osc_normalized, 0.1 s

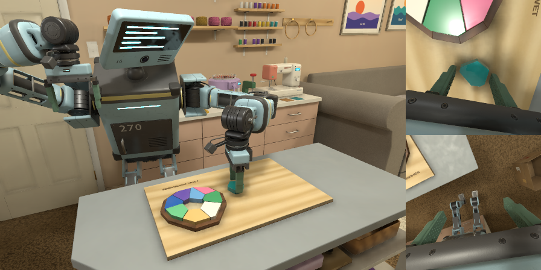R 389 -166 1142, 0 0 -100, 0 -100 0, 110. L 548 289 898, 0 1 -100, -100 9 0, 64. Camera 1156 67 1302, -92 18 -35, 21 98 -3

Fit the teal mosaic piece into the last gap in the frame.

[0.000, 0.000, 0.000, 0.000, 0.000, 0.000, -1.00, -0.001, 0.001, -0.003, 0.000, 0.000, 0.000, -0.16]
